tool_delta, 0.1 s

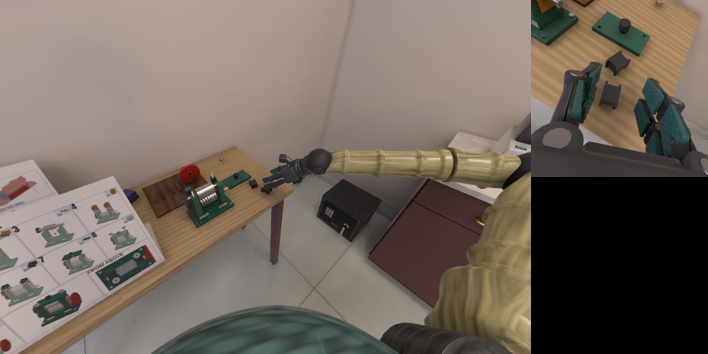R 29 493 572, -65 65 39, 52 0 86, 55. Camera 1360, 0 65 76, 100 0 0

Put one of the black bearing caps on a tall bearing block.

R496501503500500500500
